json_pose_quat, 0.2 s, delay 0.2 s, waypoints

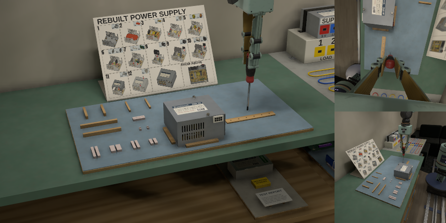R 761 -291 196, 0 0 -100, 32 -95 0, 30. Base. Camera 914 1263 816, 7 -89 -46, -100 -6 -3
{"arm": {"position": [0.761, -0.291, 0.196], "rotation": [0.002, -0.987, -0.162, -0.001], "gripper": 0.030}, "base": [0.000, 0.000, 0.000]}

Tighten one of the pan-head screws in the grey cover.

{"arm": {"position": [0.774, -0.284, 0.220], "rotation": [-0.001, -0.963, -0.269, 0.001], "gripper": 0.021}, "base": [0.000, 0.000, -0.001]}
